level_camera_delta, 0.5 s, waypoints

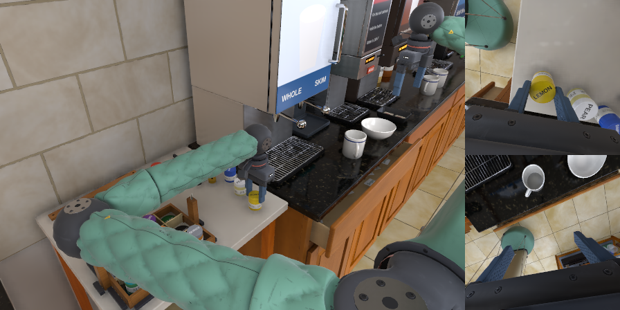R 560 388 1012, 0 100 0, 82 0 58, 110. L 61 669 818, 0 100 0, -72 0 70, 42. Base. Camera 717, -1 53 85, 100 2 0

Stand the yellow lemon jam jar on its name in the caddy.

R500500500500500500500 L500470500500501500494 B500500500
